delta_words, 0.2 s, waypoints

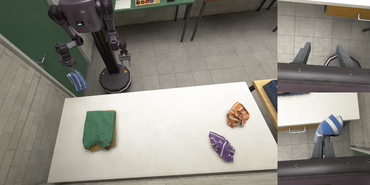R -695 942 715, 3 86 -50, -100 0 -6, 3. L -212 1030 823, 2 92 -40, -100 0 -5, 58. Base. Camera 2014, -8 89 45, 100 9 0

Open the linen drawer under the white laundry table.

R left 1 away 1 tipaway 0 close 3 L right 0 B500499500
